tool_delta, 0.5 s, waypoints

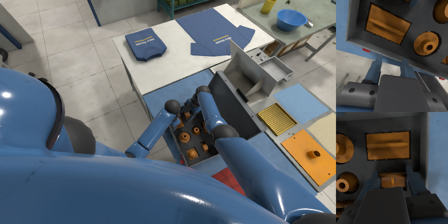R 120 843 416, -31 93 -17, -49 -1 87, 63. L 20 799 326, 0 100 0, 57 0 -82, 44. Base. Camera 888, 0 89 46, 100 0 0

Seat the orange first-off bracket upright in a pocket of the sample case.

R500500499500500500515 L500500500 B500500500
